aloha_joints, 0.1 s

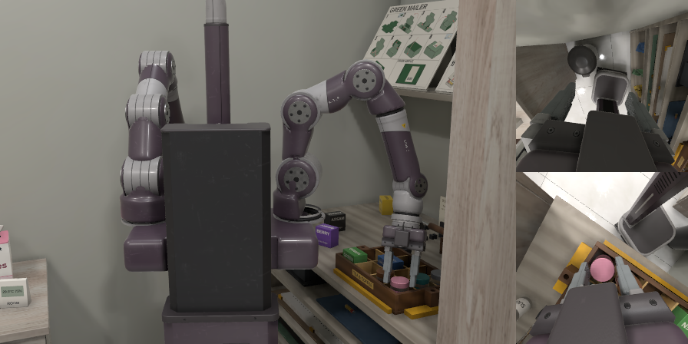R joints 103 2 49 112 -43 28 142, -66 -415 67, -30 15 -94, 43 90 1, 49. L joints -4 20 17 105 0 38 4, 430 162 133, 0 0 -100, 0 -100 0, 94. Torso joints 721. Base. Camera -1270 -67 605, 97 -2 -22, -2 -100 -1
[-0.070, 0.347, 0.304, 1.833, 0.000, 0.659, 0.070, 1.00, 1.799, 0.038, 0.854, 1.949, -0.742, 0.497, 2.477, 0.52, 0.721, 0.000, 0.000, 0.000]

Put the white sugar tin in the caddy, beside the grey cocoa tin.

[-0.069, 0.347, 0.304, 1.833, 0.000, 0.659, 0.069, 1.00, 1.807, 0.015, 0.792, 1.986, -0.681, 0.526, 2.391, 0.52, 0.721, 0.000, 0.000, 0.000]
